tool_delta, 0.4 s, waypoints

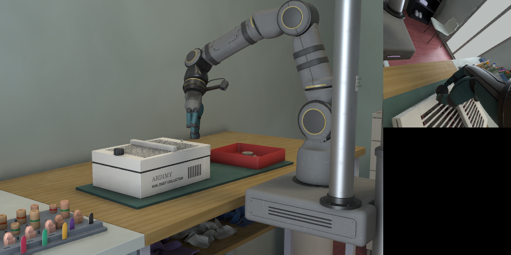R 7 235 1401, 0 100 0, -24 -1 -97, 12, tips 13 22 104, 13 55 105, 5 37 53. Base. Camera 385, 0 15 99, 100 1 0

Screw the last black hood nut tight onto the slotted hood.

R445413499501500509488t501513497i502487496m500500500
